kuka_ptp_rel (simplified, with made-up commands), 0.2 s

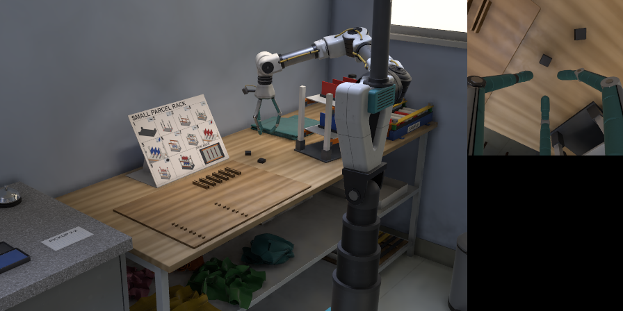R joints 110 47 -119 94 102 -74 130, 625 -310 145, 0 0 -100, 4 -100 0, 45, tips 0 -29 199, 25 15 199, -25 15 200. Torso joints 368. Base. Camera -790 1627 945, 59 -72 -36, -78 -63 0

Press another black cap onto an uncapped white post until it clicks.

PTP_REL {A1 -4.89, A2 -1.72, A3 -0.17, A4 -2.14, A5 -2.16, A6 3.81, A7 -1.31}
GRIP(44.6)
